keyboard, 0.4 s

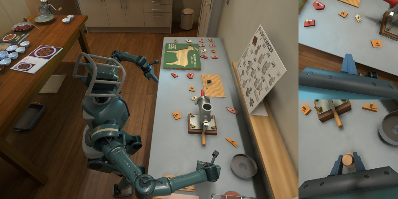R 265 1027 456, 15 82 55, 96 1 -28, 31. L 10 938 1078, 50 87 0, 1 0 -100, 0. Base. Camera 1118, -4 73 69, 100 5 0

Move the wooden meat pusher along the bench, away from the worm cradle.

R> a2 r19 w1 q1 x15
